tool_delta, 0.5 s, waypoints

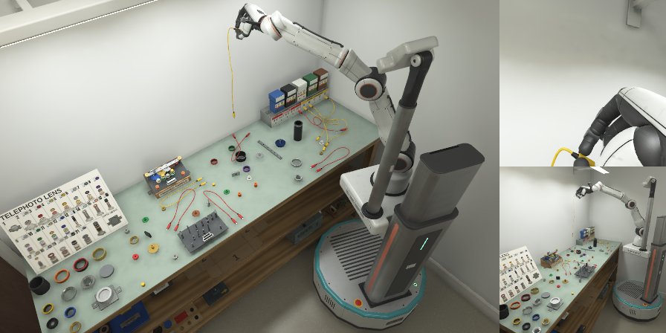R -99 627 1445, -59 69 41, 3 -50 87, 0, tips 25 53 155, 26 79 156, 9 64 89, -14 61 79, -31 59 72. Base. Camera 2110, -5 72 69, 100 7 0

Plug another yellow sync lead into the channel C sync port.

R407516417501497519500t501508496i502493495m500500500r500500501l501500500 B500500500
